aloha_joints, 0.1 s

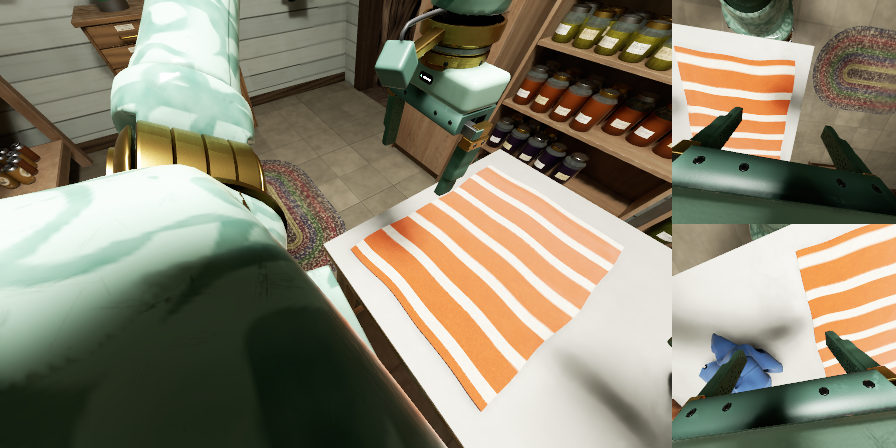R joints 133 32 -103 109 -98 104 -140, 462 -115 188, 0 0 -100, 0 100 0, 110. L joints 162 57 -123 130 156 -105 96, 372 247 215, 0 0 -100, 0 100 0, 110. Torso joints 216. Base. Head 63 54. Camera 155 66 419, 26 52 -81, 89 -45 0
[2.829, 1.002, -2.153, 2.276, 2.728, -1.824, 1.673, 1.00, 2.328, 0.559, -1.794, 1.897, -1.705, 1.808, -2.436, 1.00, 0.216, 0.000, 0.000, 0.000, 1.099, 0.949]

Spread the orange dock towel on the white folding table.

[2.829, 0.998, -2.152, 2.277, 2.729, -1.822, 1.675, 1.00, 2.329, 0.564, -1.794, 1.901, -1.705, 1.808, -2.436, 1.00, 0.216, -0.006, 0.036, 0.046, 1.097, 0.949]
